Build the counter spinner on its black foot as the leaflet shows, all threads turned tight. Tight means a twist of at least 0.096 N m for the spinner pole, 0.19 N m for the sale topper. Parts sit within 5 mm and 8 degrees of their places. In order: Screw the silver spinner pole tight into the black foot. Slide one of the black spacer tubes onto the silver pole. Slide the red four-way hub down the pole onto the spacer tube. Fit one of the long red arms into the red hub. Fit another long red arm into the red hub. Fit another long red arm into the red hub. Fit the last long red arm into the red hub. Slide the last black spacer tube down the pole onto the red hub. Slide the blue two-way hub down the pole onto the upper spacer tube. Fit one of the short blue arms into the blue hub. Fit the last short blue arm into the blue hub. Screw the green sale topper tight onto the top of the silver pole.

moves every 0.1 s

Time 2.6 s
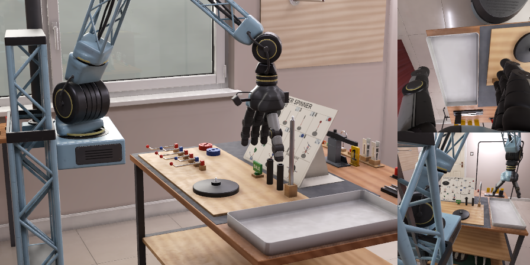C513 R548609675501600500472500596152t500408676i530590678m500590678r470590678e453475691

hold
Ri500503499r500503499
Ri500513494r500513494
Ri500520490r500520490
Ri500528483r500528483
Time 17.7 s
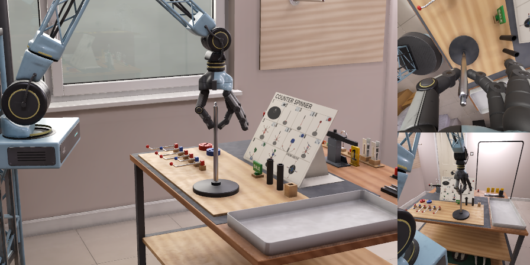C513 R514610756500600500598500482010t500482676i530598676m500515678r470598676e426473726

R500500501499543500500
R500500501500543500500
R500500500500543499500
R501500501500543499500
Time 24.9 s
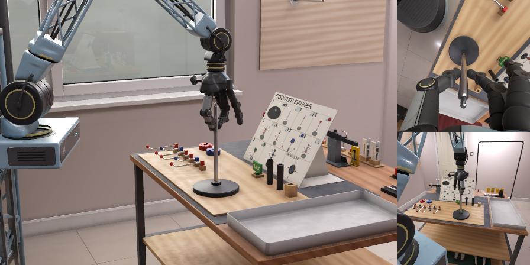C513 R514611756501600500569499572010t500482676i530596676m500515677r470596676e429474718

R501500500500543500500
R501500500500543500500
R501500500500543500500
R501500500500544500500
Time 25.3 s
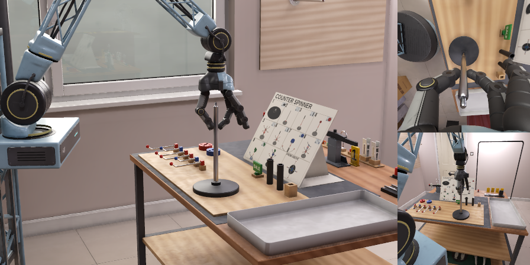C513 R514611756500600500599500515010t500482676i530595676m500515677r470595676e427473724

R501500499499544500500
R500500499499543500500
R500500500500543499500
R501500499500543499500
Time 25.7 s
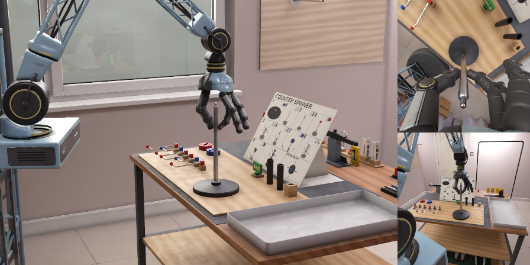C513 R514611756501600500587500451010t500482676i530595676m500515678r470595676e426473729

R501500499500543500500
R501500499500543500500
R500500499499543500500
R500500499499544500500
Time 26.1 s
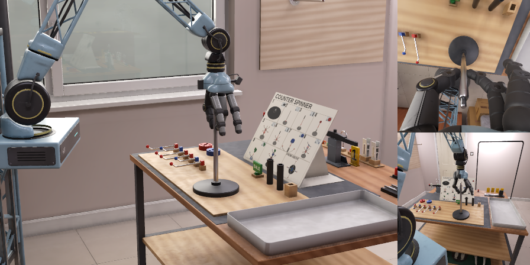C513 R514611756500600500540500408010t500482676i530595676m500515678r470595676e424473734

R501500499500544500500
R500500499500543500500
R500500499499543500500
R500500499499540500500t500509497i500499500m500488496r500499500e497501508
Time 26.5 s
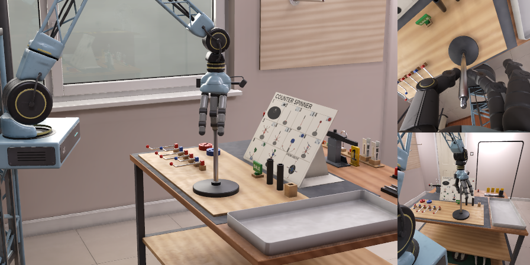C513 R514611756500600500476500403010t500482676i530595676m500515678r470595676e423473739

R500500499500525499500t500503499i500499500m500496499r500499500
R500500499500510500500t500499500i500501500m500500499r500501500
R500500499500501500500i500501500m500501500r500501500
R501500500500496500500t500499500
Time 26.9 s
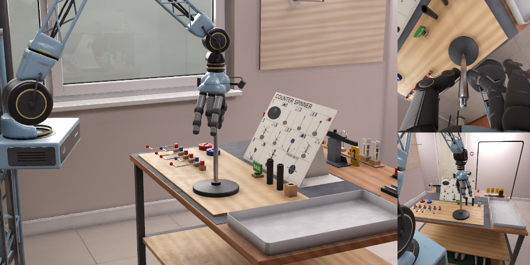C513 R514611756501600500461500408014t500480676i530596676m500517678r470596676e422473740

R500500500500481500500m500501500
R500500500500465500500t500497500m500503500
R500500499500457500500t500495499i500509495m500505499r500509495
R500500499500456500500i500517490m500504500r500517490
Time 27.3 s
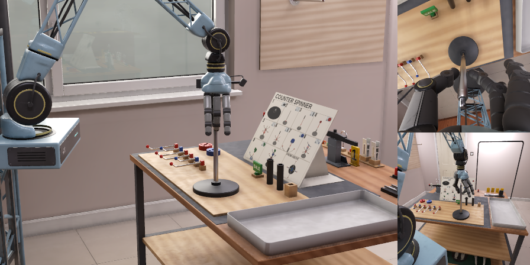C513 R514611756501600500512500401020t500477676i530600674m500520677r470600674e423473737

R500500500500456500500i500517490r500517490
R500500501500457500500t500499500i500516489r500516489
R500500500500457501500i500513490r500513490
R500500500500457501500i500510492r500510492
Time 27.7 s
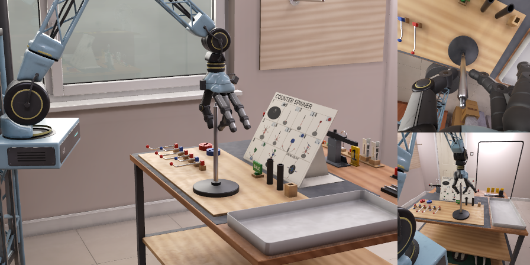C513 R514611756500600500570499429024t500475676i530620661m500522678r470620661e425473732

R500500500501457500500r500507495
R500499500501457500500i500503497
R500499500500457500500
R500500500500456500500
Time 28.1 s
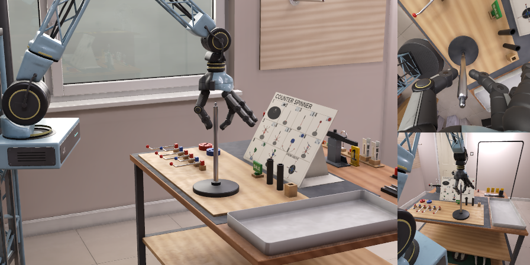C513 R514611756501600500599499487024t500475676i530624657m500522678r470623659e426473727

R500500500500456500500i500501499r500502498
R500500500500457500500
R500500500500457501500
R500500500500457501500
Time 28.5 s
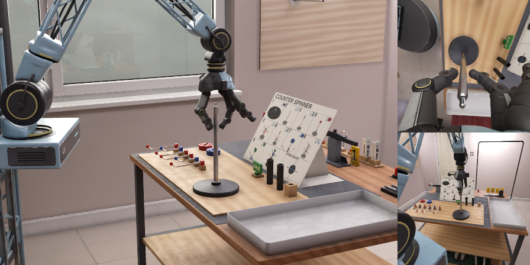C513 R514611756500600500586500551024t500475676i530624657m500522678r470623659e428473722

R500500500500457500500
R499500500500457500500
R499500500500457500500
R500500500500457501500
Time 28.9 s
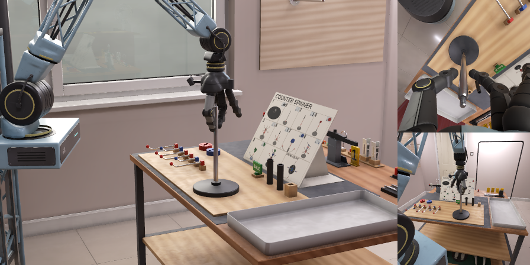C513 R514611756501600500537500593024t500475676i530624657m500522678r470623659e429474717

R500500500500457501500
R500500500501457500500e506503482
R500500500501457500500
R500500499500457500500
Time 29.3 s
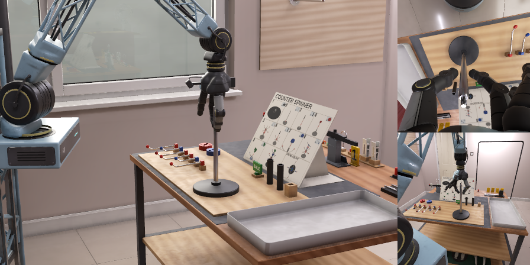C513 R514611756501600500473500596024t500475676i530624657m500522678r470623659e432475710

R500501500500457500500
R499500500500457500500
R500500500500457500500
R500500500500457501500
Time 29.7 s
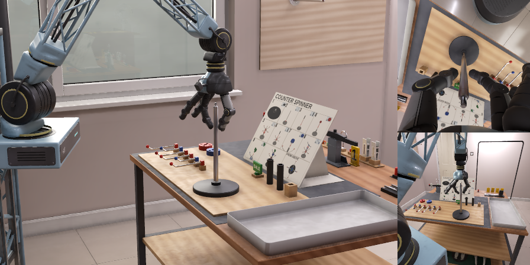C513 R514611756501600500420501560024t500475676i530624657m500522678r470623659e434478703

R500500500500457501500
R500500499500457500500
R500500500501457500500
R500500500501460500500
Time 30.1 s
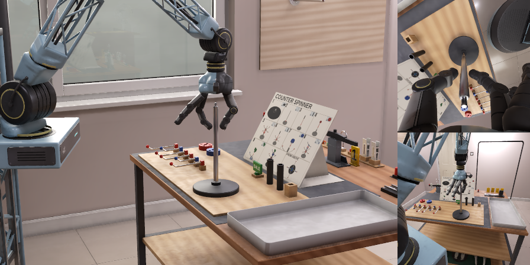C513 R514611756500600500400500499024t500475676i530624657m500522678r470623659e437481695

R500500500500475500500
R500500500500491500500
hold
hold
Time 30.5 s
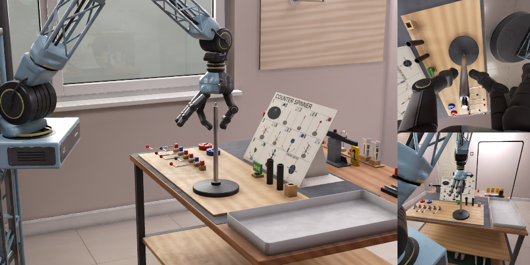C513 R514611756500600500401500483024t500475676i530624657m500522678r470623659e438482692

R499500500500501500500t500501500m500499500r500502498
Rt500505500m500496500
hold
Rt500505500m500496500
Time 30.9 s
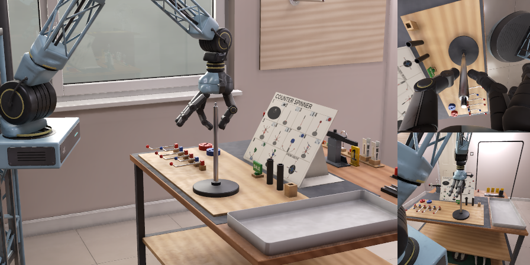C513 R514611756500600500401501484017t500479676i530624657m500519678r470622660e438482693

Rt500505500m500496500
R500500500500503500500t500505500m500496500
R500500500500518500500t500501500m500499500
R500500500500535500500t500504498i500498502m500493497r500501499
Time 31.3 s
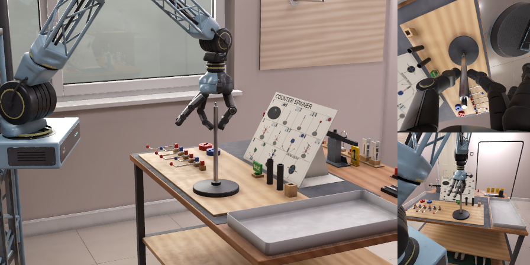C513 R514611756500600500400500503013t500481676i530624657m500517678r470622660e438482694

R499500500500542500500t500508496i500496504m500486494r500497502
R500500500500543500500t500511495i500493506m500483492r500493505
R500499500499544500500i500492506m500484494r500492506
R500499500499544500500i500492506m500484494r500495503
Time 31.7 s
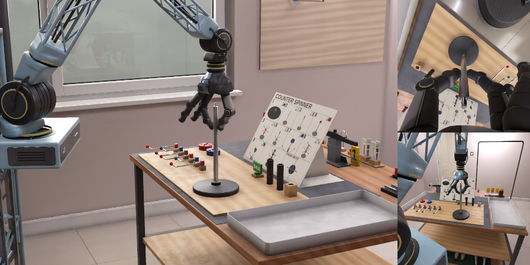C513 R514611757500600500423500564010t500482675i530617663m500515677r470609669e434478702

R500499500500543500500i500492506r500498501
R500499500500543499500i500492505
R500499500500543500500i500492505r500503498
R500499500500543500500i500492505
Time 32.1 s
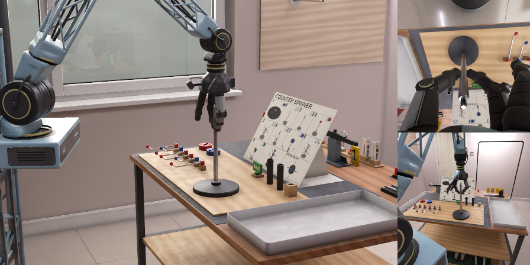C513 R514611756500600500478500597010t500482675i530607669m500515677r470604673e432476709

R500499500500543500500t500511496i500492505r500504497
R499499500499543500500i500492504
R500500500499543500500i500492504
R500500500500543500500
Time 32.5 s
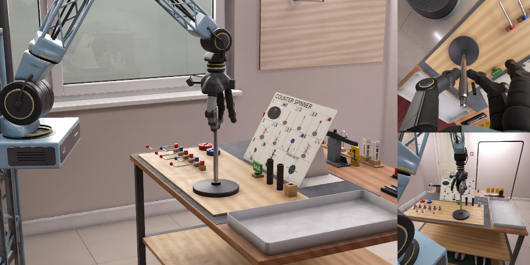C513 R514611756500600500542500591010t500482675i530598675m500515677r470602674e430474716

R500499500500544499500
R500500500500544500500
R500500500500543500500
R500499500500543500500e497499509
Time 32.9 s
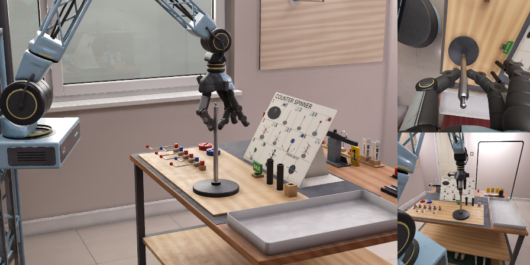C513 R514611756501600500589499546010t500481675i530596676m500515677r470602674e428473722

R500499500499543500500
R500500500499543500500
R500500500500543500500
R500499500500543499500
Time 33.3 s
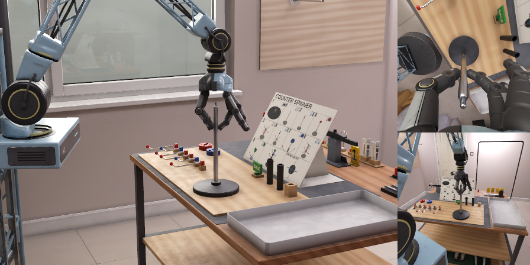C513 R514611756500600500598500482010t500481675i530596676m500515677r470602674e427473726

R500500500500544499500
R500500500500544500500
R501500500500543500500
R501500500500543500500
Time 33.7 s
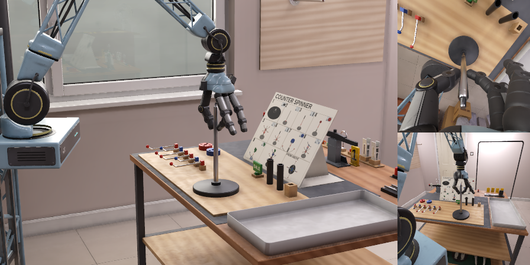C513 R514611756500600500567500426010t500481675i530596676m500515677r470602674e425473732

R500499500500543500500
R501500500500543500500
R501500500500544500500
R501499500499544499500
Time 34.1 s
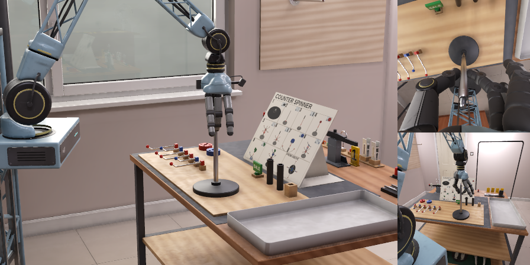C513 R514611756500600500507500400010t500482675i530596676m500515677r470602674e424473737

R501500499499543499500
R500500499500540500500t500508497i500499500m500488495r500505497
R501499499500525500500t500503499m500496499r500502499
R501500499500509500500t500499500i500501500m500501500r500501500
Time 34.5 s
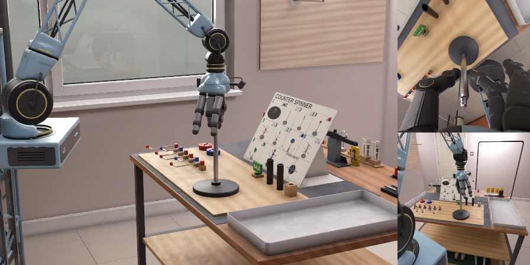C513 R514611756501600500461500408012t500481676i530595676m500516678r470603674e422473741

Ri500501500r500499500
R501500499500496500500t500499500
R500500500500481500500t500499500m500501500r500498502
R500500500500465500500t500497500i500505497m500503500r500501500
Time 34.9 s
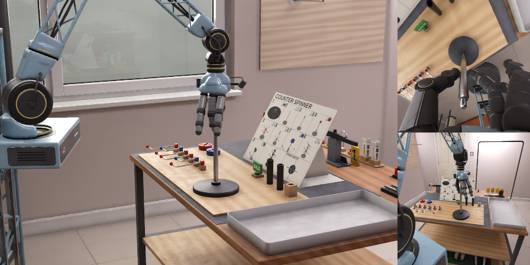C513 R514611756501600500479500402015t500479676i530596676m500518678r470601674e423473740

R500500499500457500500t500495500m500505500
R500500499500456500500t500496500i500507496m500504500r500506496
R500500500500457500500t500498500i500513492r500514491
R500500501500457500500i500515491r500512492
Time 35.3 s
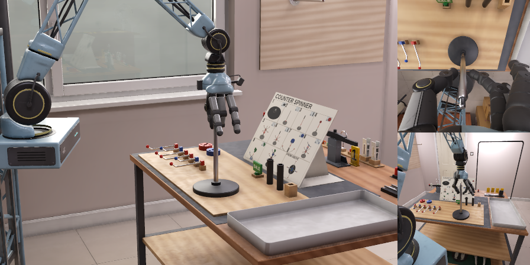C513 R514611756501600500543499410023t500475676i530607669m500522678r470608670e424473735

R500500500500456501500i500514491r500517487
R500500500500457501500i500511493r500510492
R500500500501457500500i500509493r500507494
R500499500501457500500i500506495r500506495e504500484
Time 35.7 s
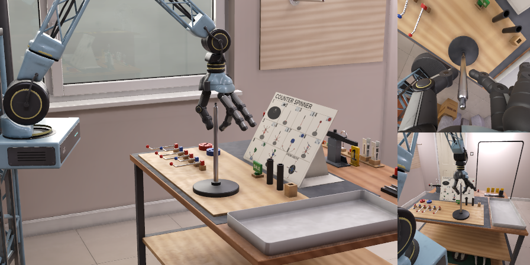C513 R514611756501600500590499455023t500475676i530622660m500522678r470621660e425473731

R500499499500457500500
R500500500500457500500i500502498
R499500501500457500500
R500500500500457500500
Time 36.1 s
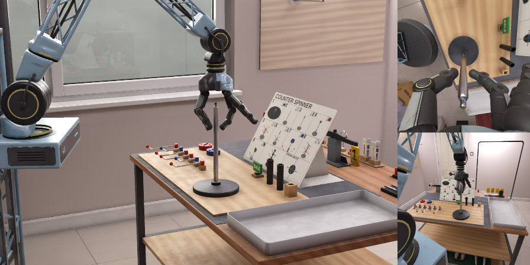C513 R514611756501600500598499519023t500475676i530624657m500522678r470625657e427473725

R500500499500457501500
R500500500500457501500
R500500500500457500500
R500500500500456500500
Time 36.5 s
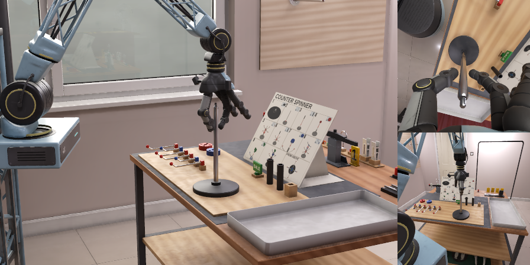C513 R514611756501600500566500575023t500475676i530624657m500522678r470625657e429474720

R500500500500457501500
R500500500500457501500
R500500500501457500500
R499500500501457500500
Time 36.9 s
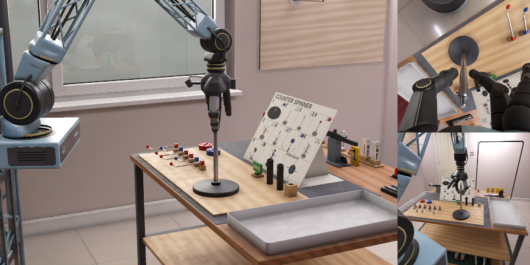C513 R514611756501600500506500600023t500475676i530624657m500522678r470625657e431475714

R499500500500457500500
R500500500500457500500
R500500500500457500500
R500500500500457500500
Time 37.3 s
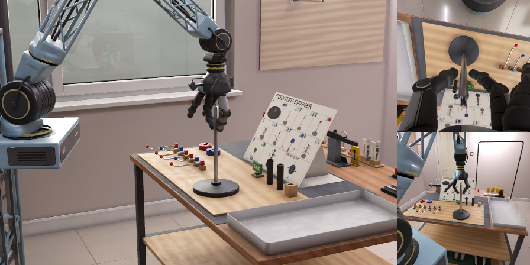C513 R514611756501600500444501583023t500475676i530624657m500522678r470625657e433476707

R500500500500457500500
R500500500500457500500e508508479
R500500499500457500500
R500500499500457500500
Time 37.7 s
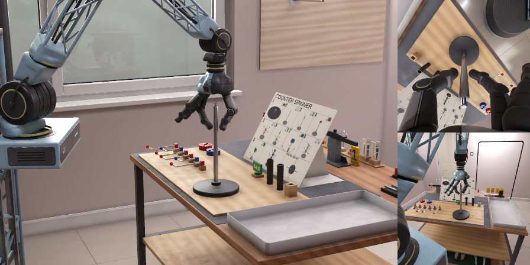C513 R514611756501600500405501531023t500475676i530624657m500522678r470625657e435479699

R499500500500457501500
R500500500500460501500
R500501500500475500500
R500500500500491500500
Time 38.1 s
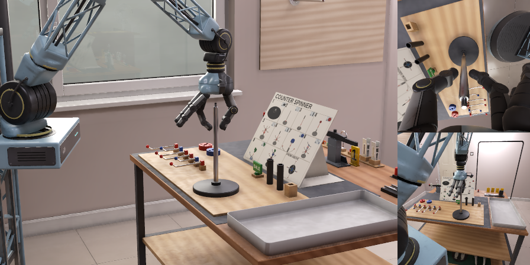C513 R514611756501600500401501484023t500475676i530624657m500522678r470625657e438483692

hold
R500500500
Rt500502500m500498500
Rt500505500m500495500
